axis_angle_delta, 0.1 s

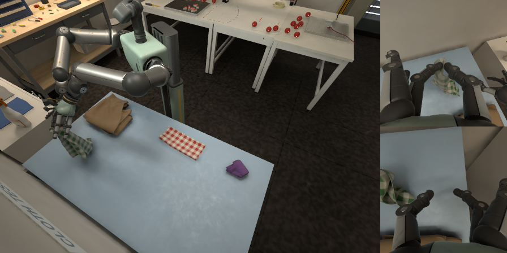R 688 -9 926, 53 23 -81, 41 -91 1, 40, tips 0 -29 145, 23 102 129, 0 28 146, -23 102 129. L 660 221 1137, 78 6 -62, 7 -100 -1, 0, tips 0 9 146, 23 -90 139, 0 -8 148, -23 -80 144. Base. Camera 451 1022 1824, -36 -48 -80, -80 60 0

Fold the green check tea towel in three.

right gripper: 4.0; thumb: 0.0 0.0 0.0; index: 0.0 -0.1 0.1; middle: 0.0 0.0 0.0; ring: 0.0 0.0 0.0
left position: -0.4 0.8 -0.5; rotation: -0.51 0.66 0.55 0.9; thumb: 0.0 -0.9 -0.4; index: 0.0 0.0 0.0; middle: 0.0 1.2 -0.5; ring: 0.0 0.0 0.0
base: 0.0 0.0 0.0
